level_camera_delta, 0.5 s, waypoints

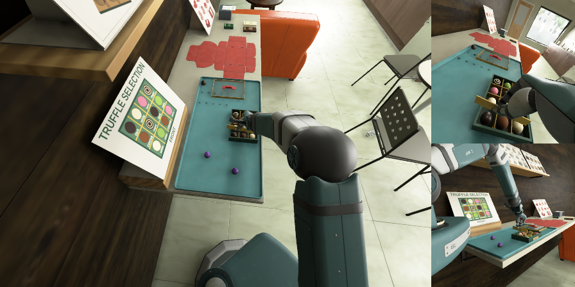R 113 704 534, -32 94 8, 34 3 94, 0, tips 15 42 125, 16 53 126, 6 45 63. Base. Head 55 58. Camera 797, 0 85 53, 100 0 0

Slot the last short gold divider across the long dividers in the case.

R522499523500503500500t502513495i502487495m500500500 B500500500 E499500
